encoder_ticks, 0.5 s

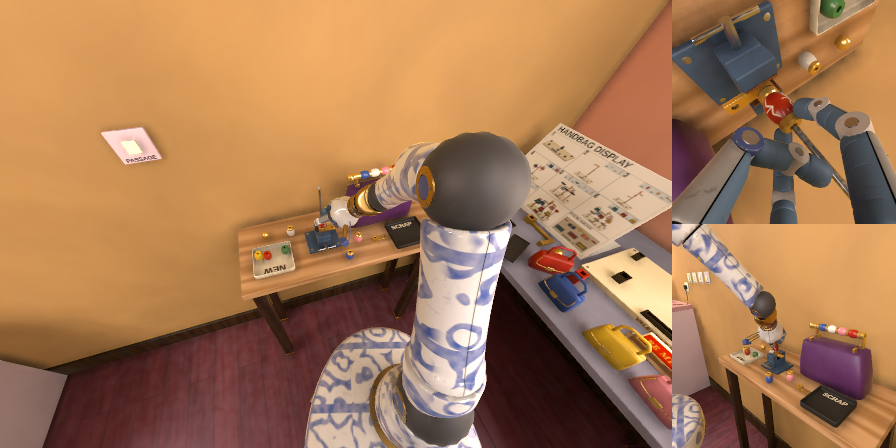R joints -8 19 -3 122 75 36 -117, 523 181 108, 35 58 -74, 36 64 68, 28, tips 0 28 102, 16 8 149, -17 9 149. Torso joints 453. Camera 18 150 674, 66 -1 -76, -1 -100 0
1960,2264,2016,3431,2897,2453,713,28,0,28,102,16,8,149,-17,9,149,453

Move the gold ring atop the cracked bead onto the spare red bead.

1943,2209,1998,3405,2795,2483,841,13,0,28,102,10,6,146,-12,7,147,453
